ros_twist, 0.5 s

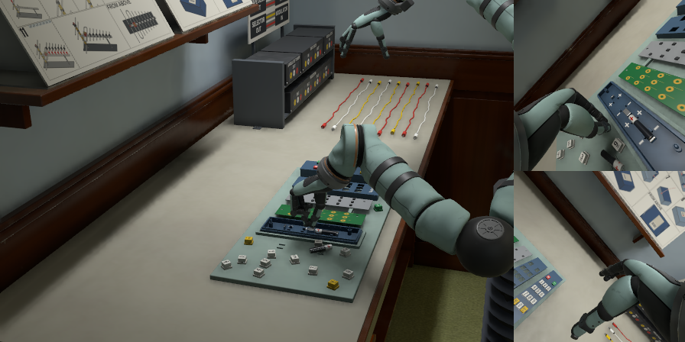R 517 -135 1095, 0 0 -100, 100 0 0, 81, tips 13 -10 103, 18 89 104, 3 90 105. L 549 285 855, -1 -7 -100, -100 9 0, 0, tips 13 -34 105, 14 -45 106, 6 -37 61. Base. Camera 284 1442 1429, 28 -89 -37, -96 -30 -2

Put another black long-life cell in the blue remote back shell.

right_twist: {linear: {x: 0.000, y: 0.000, z: 0.000}, angular: {x: 0.00, y: 0.00, z: 0.00}}
right_gripper: {position: 0.081}
right_thumb: {thumb_x: 0.000, thumb_y: 0.000, thumb_z: 0.000}
right_index: {index_x: 0.000, index_y: 0.000, index_z: 0.000}
right_middle: {middle_x: 0.000, middle_y: 0.000, middle_z: 0.000}
left_twist: {linear: {x: -0.029, y: 0.018, z: 0.006}, angular: {x: -0.23, y: 0.06, z: -0.65}}
left_gripper: {position: 0.008}
left_thumb: {thumb_x: 0.000, thumb_y: 0.022, thumb_z: -0.001}
left_index: {index_x: -0.002, index_y: -0.024, index_z: -0.002}
left_middle: {middle_x: 0.000, middle_y: 0.000, middle_z: 0.000}
cmd_vel: {linear: {x: 0.000, y: 0.000}, angular: {z: 0.000}}
